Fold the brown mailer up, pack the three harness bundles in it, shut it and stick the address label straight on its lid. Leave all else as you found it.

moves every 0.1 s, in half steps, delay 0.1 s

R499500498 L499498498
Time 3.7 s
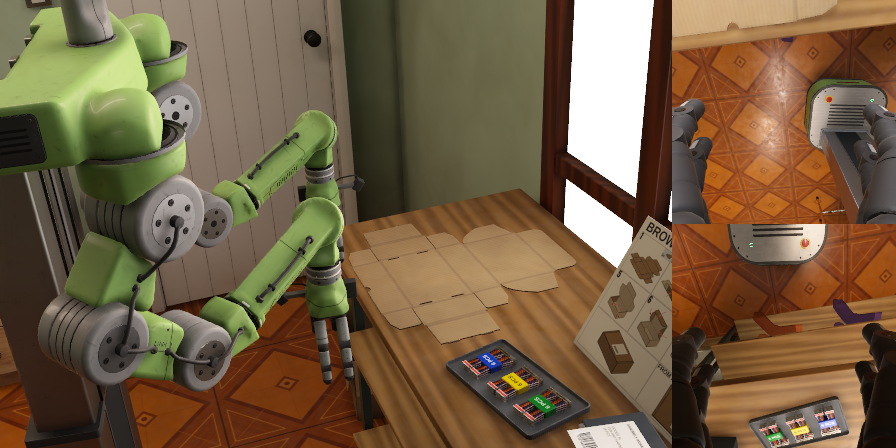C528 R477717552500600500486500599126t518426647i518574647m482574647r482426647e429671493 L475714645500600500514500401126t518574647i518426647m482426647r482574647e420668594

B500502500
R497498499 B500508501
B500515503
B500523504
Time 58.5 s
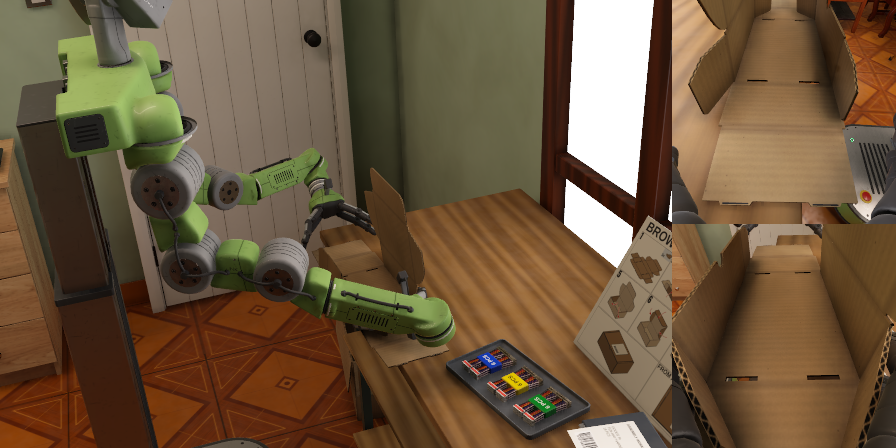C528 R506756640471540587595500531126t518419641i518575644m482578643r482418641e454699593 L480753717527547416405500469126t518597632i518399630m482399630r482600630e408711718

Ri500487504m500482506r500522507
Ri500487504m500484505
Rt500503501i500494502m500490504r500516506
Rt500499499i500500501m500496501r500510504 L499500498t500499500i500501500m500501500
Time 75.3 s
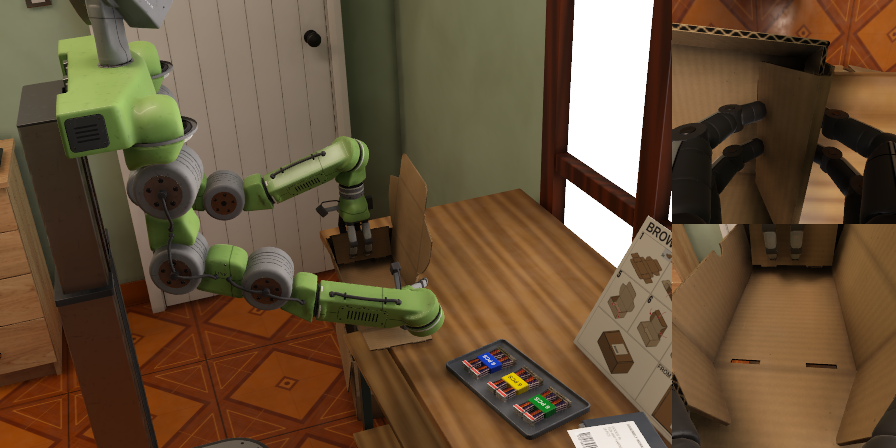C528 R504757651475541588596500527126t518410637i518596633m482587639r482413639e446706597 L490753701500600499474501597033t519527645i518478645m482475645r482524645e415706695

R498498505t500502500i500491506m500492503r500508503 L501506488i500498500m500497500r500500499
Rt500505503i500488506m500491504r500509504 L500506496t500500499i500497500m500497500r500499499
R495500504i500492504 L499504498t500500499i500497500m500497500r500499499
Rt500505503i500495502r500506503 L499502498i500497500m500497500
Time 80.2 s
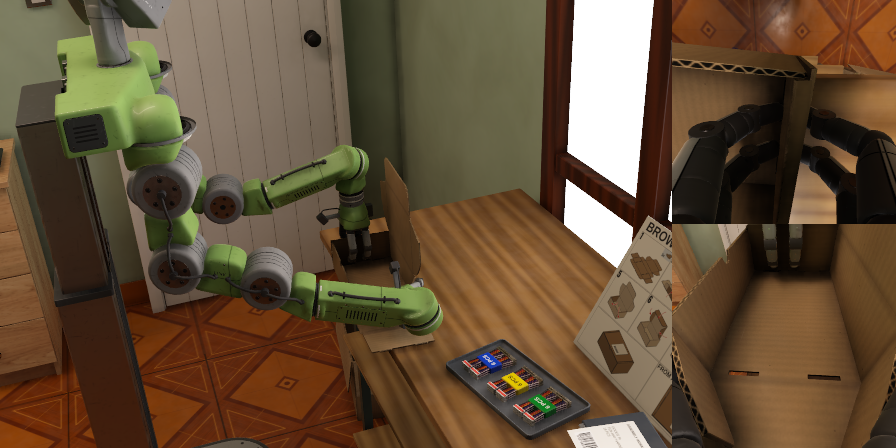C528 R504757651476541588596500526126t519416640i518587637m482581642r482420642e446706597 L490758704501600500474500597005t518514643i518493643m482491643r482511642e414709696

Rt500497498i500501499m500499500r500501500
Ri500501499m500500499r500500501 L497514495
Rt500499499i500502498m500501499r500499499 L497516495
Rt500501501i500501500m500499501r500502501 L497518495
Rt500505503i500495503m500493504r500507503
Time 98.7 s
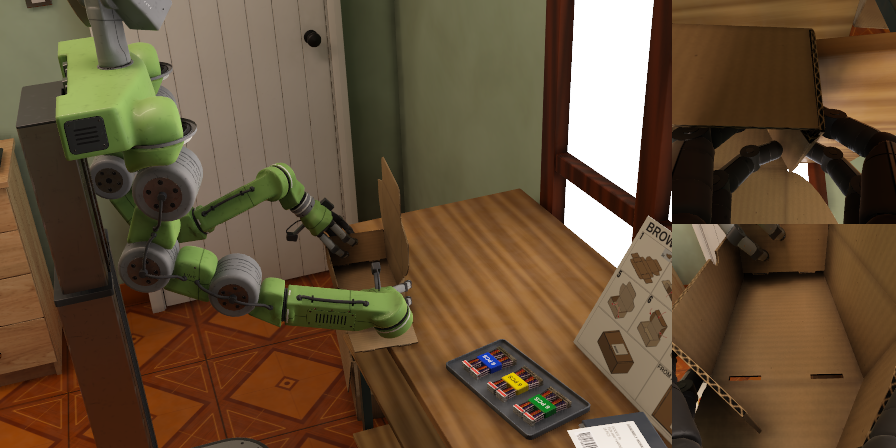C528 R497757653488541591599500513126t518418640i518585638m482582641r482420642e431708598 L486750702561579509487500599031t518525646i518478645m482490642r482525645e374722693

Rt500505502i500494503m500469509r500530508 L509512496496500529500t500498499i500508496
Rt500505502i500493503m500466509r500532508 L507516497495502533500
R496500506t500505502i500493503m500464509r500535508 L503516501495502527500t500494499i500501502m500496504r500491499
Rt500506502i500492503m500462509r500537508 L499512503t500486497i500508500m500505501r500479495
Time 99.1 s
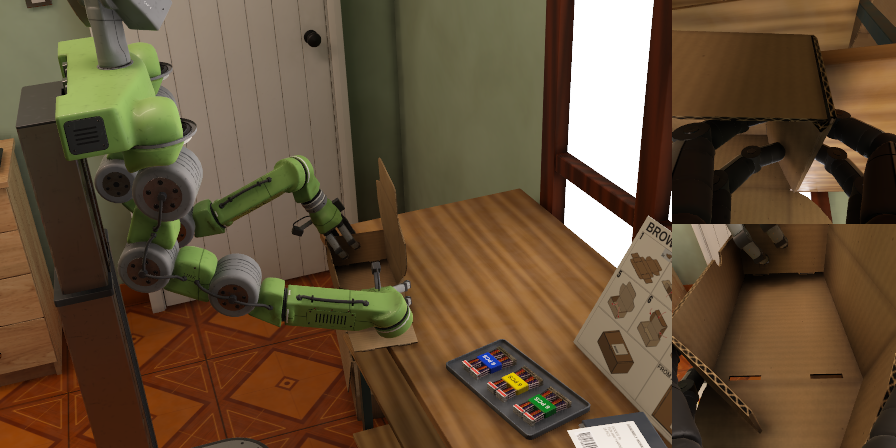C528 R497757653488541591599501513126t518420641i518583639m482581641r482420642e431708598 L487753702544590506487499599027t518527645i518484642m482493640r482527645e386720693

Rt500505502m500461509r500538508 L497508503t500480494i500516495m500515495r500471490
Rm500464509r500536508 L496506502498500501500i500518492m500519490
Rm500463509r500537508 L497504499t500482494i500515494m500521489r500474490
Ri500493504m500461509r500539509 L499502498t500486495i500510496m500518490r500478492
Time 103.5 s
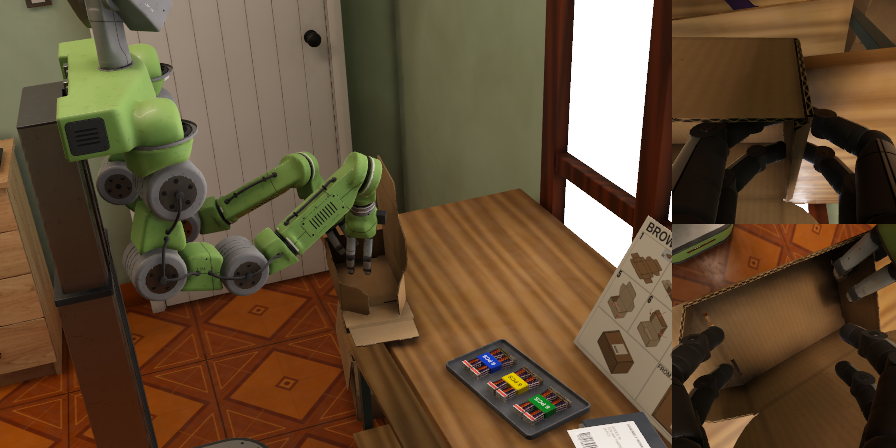C528 R495734669499593537512464592094t519444647i518554647m482554647r482446646e433706613 L486753706542591506487500599004t518516645i518496641m482497641r482516644e387719694

R512512565487478473500t500501500i500501500m500500499r500501500 Lt500494497i500507496m500520486r500486495
R515516570489480476500t500504499i500499500m500499500r500501500 Lt500497499i500503499m500515491r499490497
R516522578492484482500t500499499i500511500m500511500r500490500
R517524574494490487500i500506499 Lt500495498i499504498m500517489r499488496
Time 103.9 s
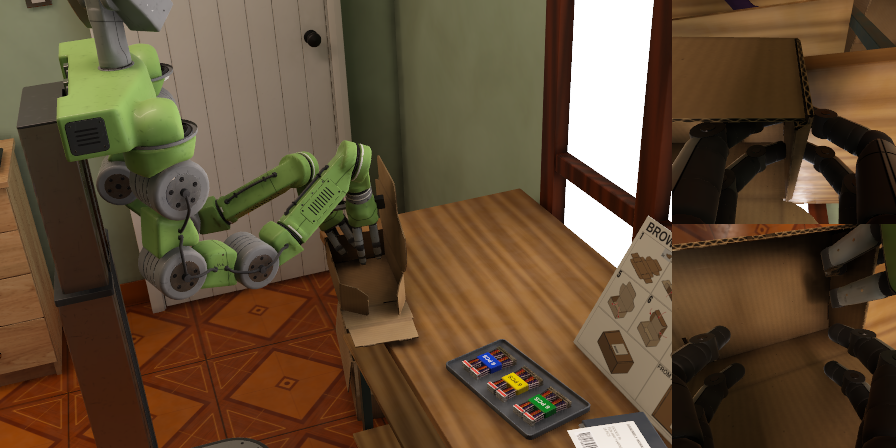C528 R499737684511595529492472596084t519448647i518548647m482547647r482453647e437707623 L486753706542591506487500599005t518517645i518495641m482497641r482517645e387719694

R512522559m500505499 Lt500496499i499504498m500515490r499490497
R508514536501500497500 Lt500495498i499505497m500517489r499488496
R502506514 Lt500493498i499508496m500520486r499486495
R498500501502500499500 Lt500491497i499510495m500522484r499483494
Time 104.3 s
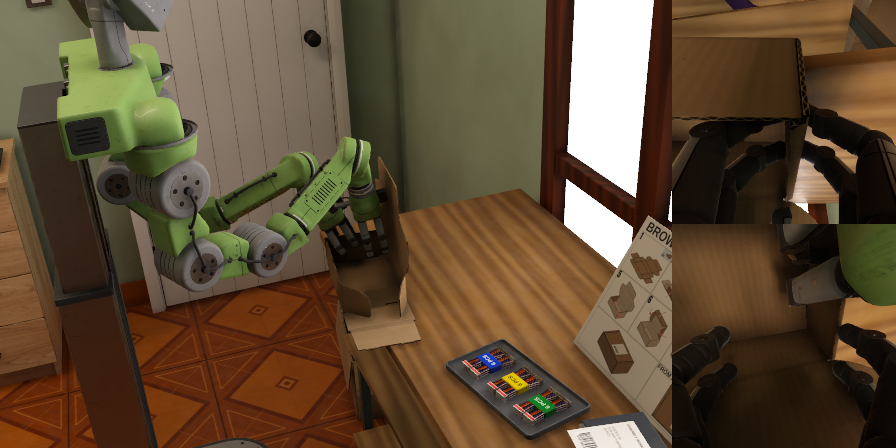C528 R501741695514595527487475596090t519447647i518553646m482553646r482448647e440707628 L486753706542591506487500599005t518517645i518495641m482497641r482517645e387719694

Lt500493498i499507496m500520486r499486495
R498498496 Lt500492497i499510495m500522484r499483494
Lt500491496i499511494m500524482r499482493
Lr499482493
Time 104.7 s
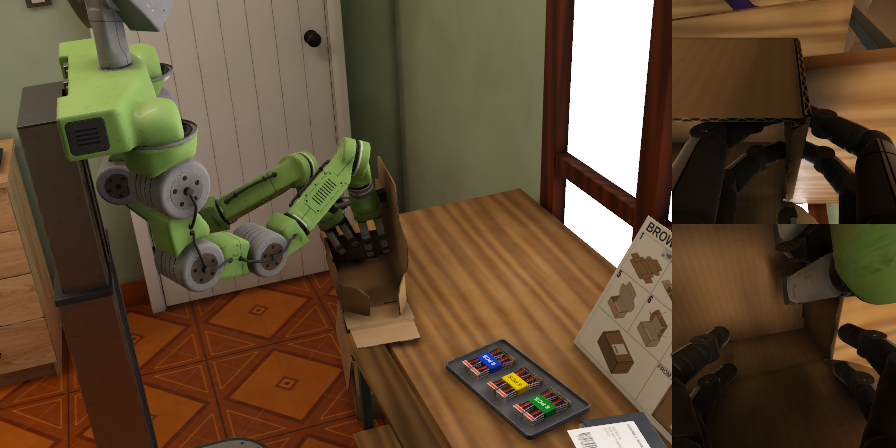C528 R501741695514595527487474596090t519447647i518553646m482553646r482448647e440707628 L486753706542591506487500599004t518516645i518496641m482497641r482517645e387719694

R498500496 Lt500494497i499507496m500520486r499485495
Lt500492497i499509495m500522484r499483494
R498498496 Lt500497499i499503499m500514491r499490497
Lt500495499m500516490r499489497
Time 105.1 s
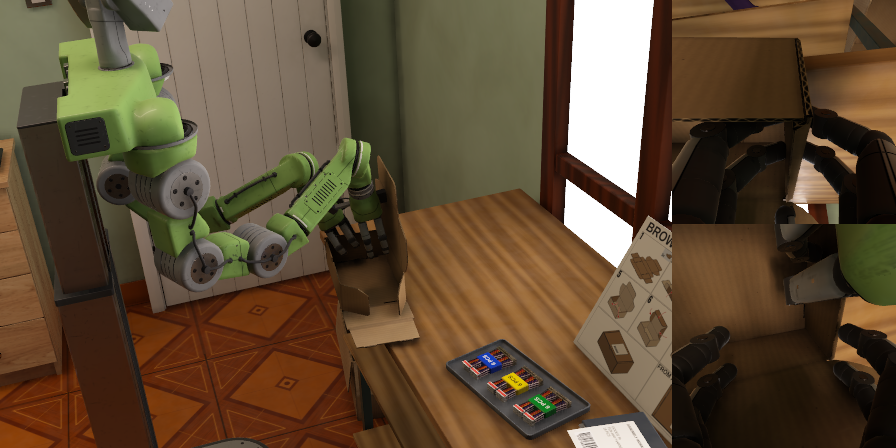C528 R501741695514595527487474596090t519447647i518553646m482553646r482448647e439707628 L486753706542591506487500599004t518516645i518496641m482497641r482517645e387719694

Lt500496499i499503499m500514491r499490497
R499500498 Lt500493498i499506497m500519488r499487496
R498506501 Li499508496m500520486r499485495
R497514503 Lt500493497i499508496r499485495
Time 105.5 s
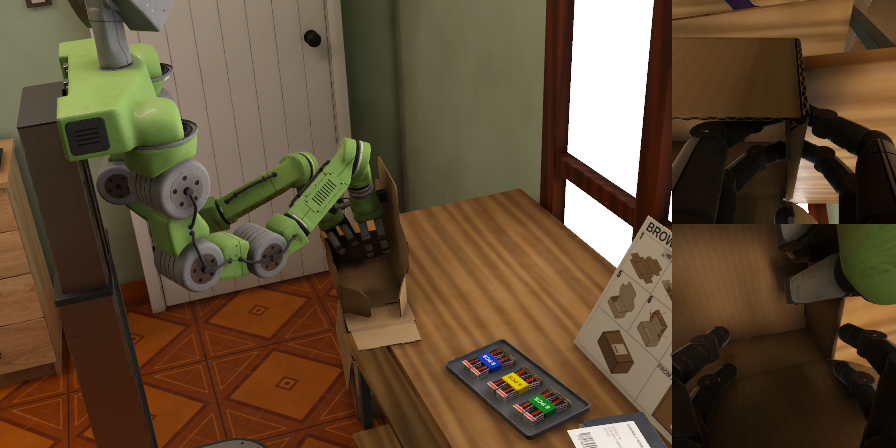C528 R501741695514595527487474596090t519447647i518553646m482553646r482448647e439707628 L486753706542591506487500599005t518517645i518495641m482497641r482517645e387719694

R497516503 L499502498i499507496r499486495
R498512501 L499504498t500496499i499503498m500515491r499490497
R499512498 L497506499t500498499i499500500m500512493r499492498
R499512498 L497508499t500496499i499503499m500514491r499490497
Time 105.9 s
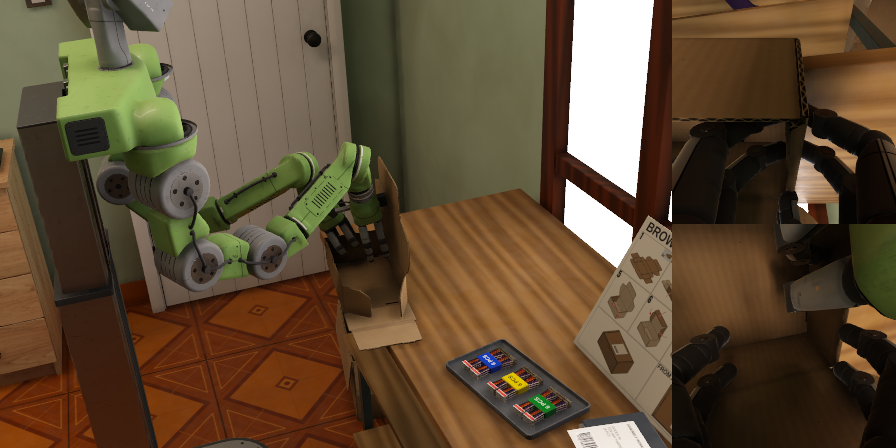C528 R501744696514595527487474596090t519447647i518553646m482553646r482448647e439709628 L486753706542590506487500599005t518517645i518495641m482497641r482517645e387719694

R499512498 Lt500495498i499505498m500517489r499488496
R499514498 Lt500494498i499506497m500518488r499487496
Ri500498502 Li499505498r499487496
Ri500497502 Li499505498m500517489r499487496
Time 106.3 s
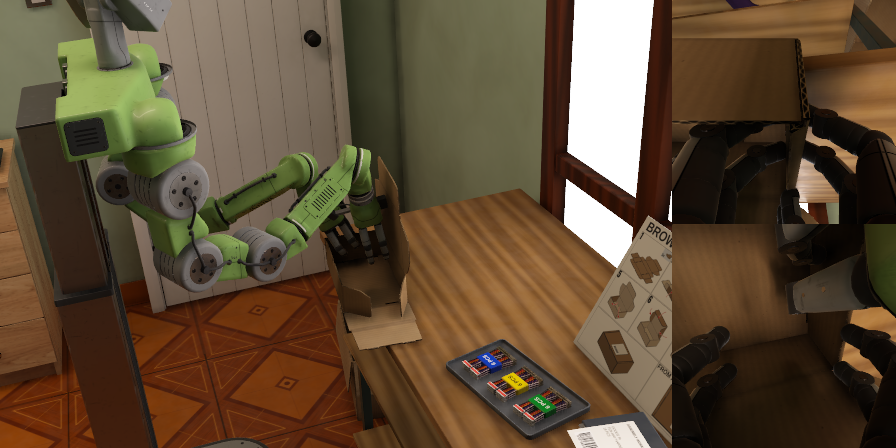C528 R501745696514595529487473595093t519447647i518556645m482553646r482448647e439709627 L486754706543590506487500599005t518517645i518496641m482498641r482517645e387719694

Ri500496502 Li499505498r499487496
Ri500495502 Li499505498r499487496
Ri500494502 Li499505498r499487496
Ri500494502 Li499505498r499487496
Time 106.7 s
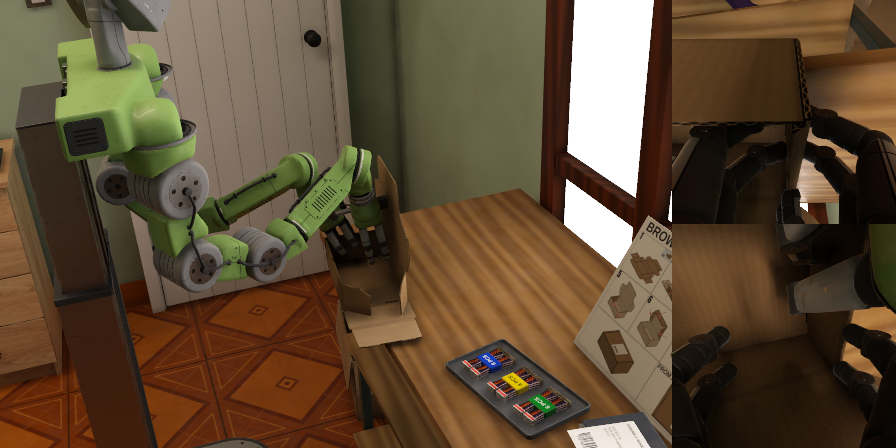C528 R501745696514595529487472595093t519447647i518556646m482553646r482448647e439709627 L486754706543590506487500599005t518517645i518496641m482498641r482517645e387719694

Ri500494502 Li499505498r499487496
R498516496i500493502 L499508498i499505498r499487496
R497520495 Li499505498r499487496
R499524494 L497510499i499505498r499487496
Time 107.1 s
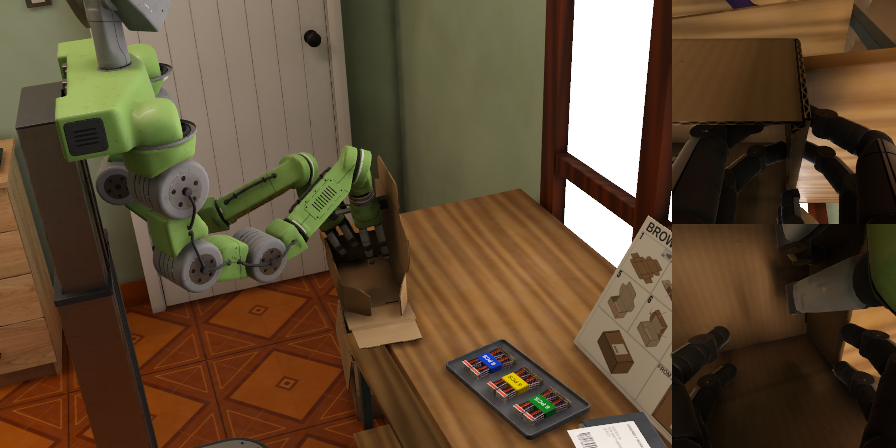C528 R501745696514594530487472595092t519447647i518555646m482553646r482448647e439709627 L486754706543590506487500599005t518517645i518496641m482498641r482517645e387719694

R499526494i500492502 L497512499i499505498r499487496
R498526496 Li499504498r499487496
R498524496i500489503 Li499504498r499487496
Ri500488503 Li499504498r499487496
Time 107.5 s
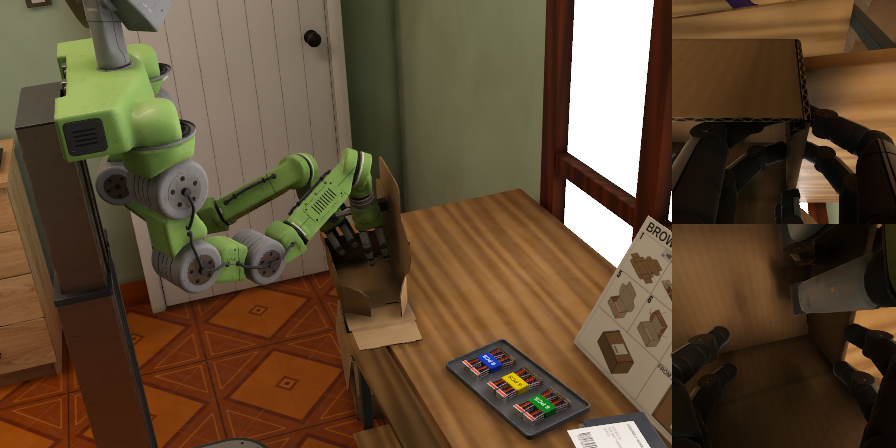C528 R501746695514594531487470595095t519447647i518558646m482553646r482448647e439710626 L486754706543590506487500599005t518517645i518496641m482498641r482517645e387719694

Ri500485503 Lt501495498i499504498r499487496
Ri500483503m500499501 Li499505498r499487496
Ri500481503 Li499504498r499487496
Ri500480503m500498501 Lt500493498i499506497m500518488r499485495
R499524494i500479502 Li499507497m500519487r499484495
R498528492i500478502 L497512499t500492498i499507497r499484495
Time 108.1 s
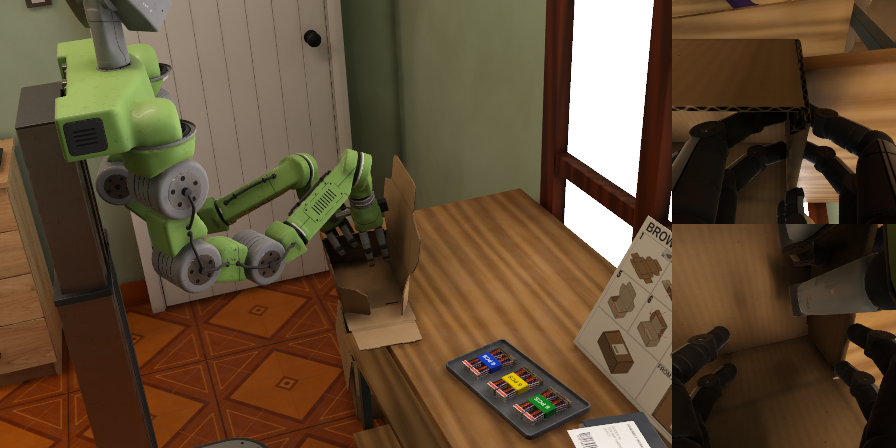C528 R501746695514594531487470595096t519447647i518560646m482554647r482448647e439710626 L486754706543590506487500599005t519517645i518496641m482498641r482517645e387720694

R499532489i500477502 Li499507497r499484495
R499534489i500475502 L498514501i499507497r499484495
Ri500474502m500497500 Li499507497r499484494
Ri500472502m500496500 Li499507497r499484494
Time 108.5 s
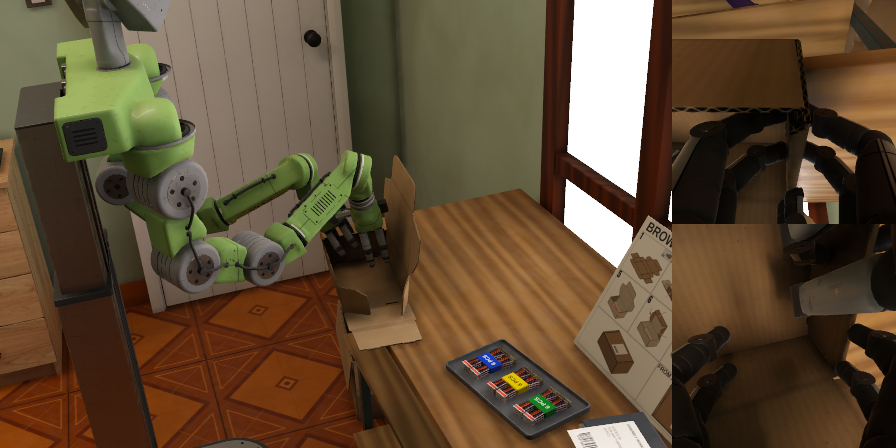C528 R501747695514593533487469594097t519447647i518560645m482555647r482448647e438711626 L486754706543590506487500599005t519517645i518496641m482498641r482517645e387720694

Ri500471502 Li499507497r499484494
Ri500469502
Ri500468502m500495501
Ri500467501
Ri500466501 Lt500494498i499504498m500515490r499487496
Ri500465501 L497512499t500497499i499500500m500511494r499491498
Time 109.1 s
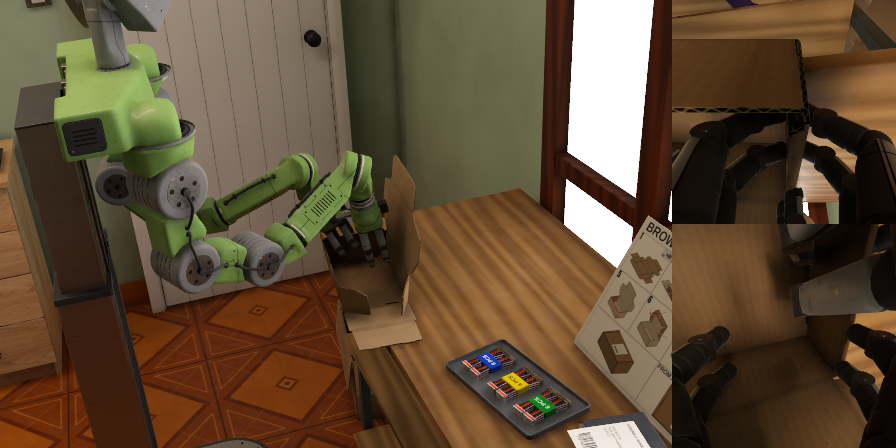C528 R501747695514593533488469594096t519447647i518559645m482554647r482448647e438711626 L486754706543590506487500599005t519517645i518496641m482497641r482517645e387720694

Ri500464500m500495500 Lt500499499i499498501m500508496r500493498
Ri500464500m500495500 L497510499i499496502m500505498r500495499
Ri500463500 Lt500500499i499495502m500504499r500496499
Ri500463500 L500506500t500501500i500497501m500502499r500497499
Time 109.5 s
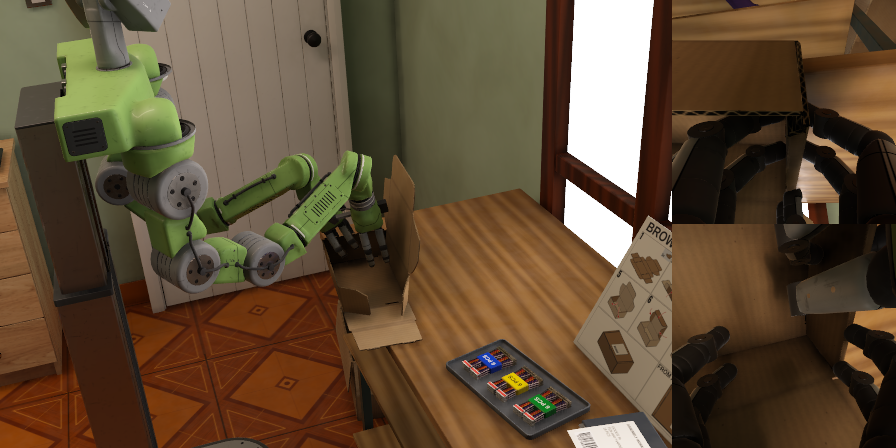C528 R501747696514593533487468594094t519447647i518557645m482553646r482448647e438711626 L486754706543590506487500599009t518517645i518492643m482496641r482518645e386720694

Ri500462500 Li500498501m500502500r500498500
Ri500462500 Lt500501501i500498501m500503499
Ri500461500 Lt500499500m500498502r500497499
Lt500496500i500501500m500501501r500494498
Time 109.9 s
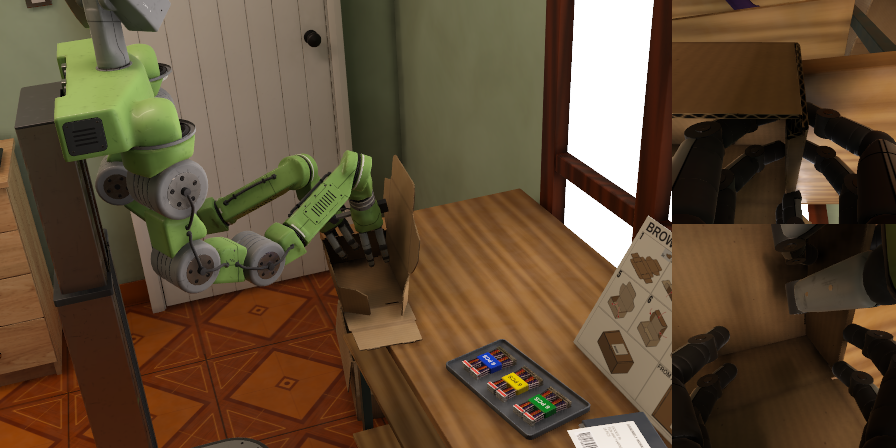C528 R501747696514593533488468594094t519447647i518557645m482552646r482448647e439711626 L486755706542590505487500599013t518518645i518490644m482495642r482518646e387720694

Ri500460500 Li500502500
Ri500460499 Lt500499500i500499501m500500501r500497499
Rm500499501 Li500499501m500501500
Lt500498499i500501500m500504499r500495499
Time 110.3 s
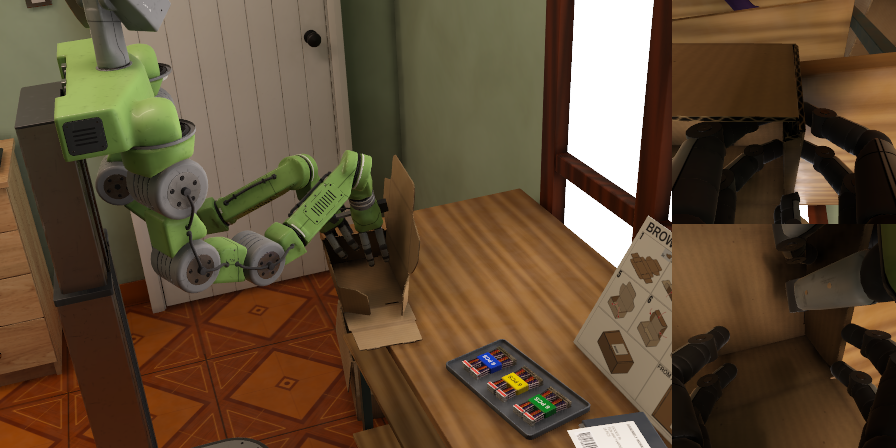C528 R501747696514593533488468594093t519447647i518556646m482551647r482448647e439711626 L486755706542590505487500599011t518517645i518490644m482493644r482517645e387720694

R500538485m500501500 Lt500499500i500501500m500502500r500496500
R500542485 L501500497
R500546485 Lt500499500m500502500r500496499
R499548483m500501500 Lt500498499i500501500m500503499r500495498
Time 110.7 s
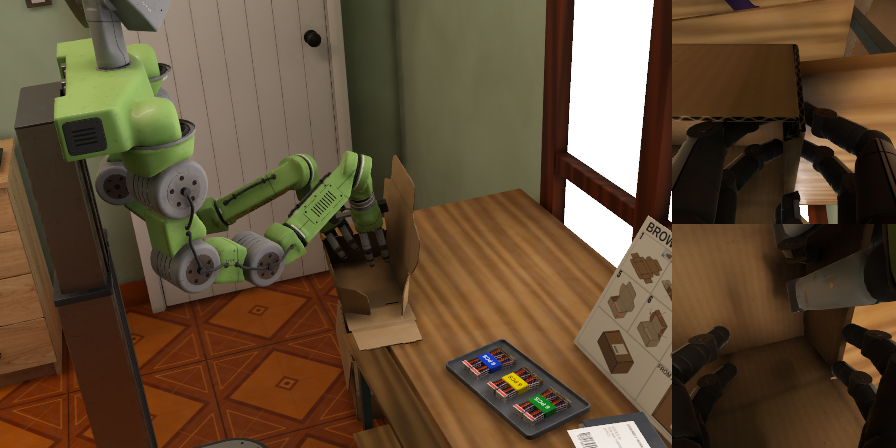C528 R501747696514593534488468594093t519447647i518556646m482552647r482448647e438711625 L486755706542590505487500599010t518516645i518491644m482493645r482517646e386720694

R499548483 Lt500498500m500504499
Rm500501500 Lt500497500i500502500m500504499
Ri500459499 Lm500505498r500494498
Lt500497499i500502499r500493498
hold
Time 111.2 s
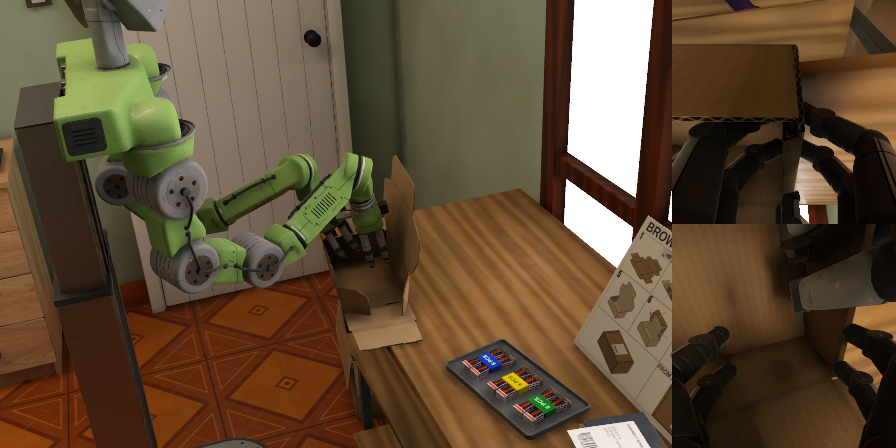C528 R501747696513593535488466593093t519447647i518557645m482553647r482448647e438711625 L486755706542590505487500599007t518515646i518492644m482494645r482516646e387720694

Lm500505498
Lt500498499i500501500m500504498r500495498
R499542487m500501500 L502500499t500499500i500501500m500501500r500498500
R499538487 L500498500t500501500i500499500m500499500r500501500
R499534489 Lt500501500m500499500r500501500
R499532489i500459498 Lt500502500i500498500m500498500r500502500
Lt500503500i500497500m500498500r500503500
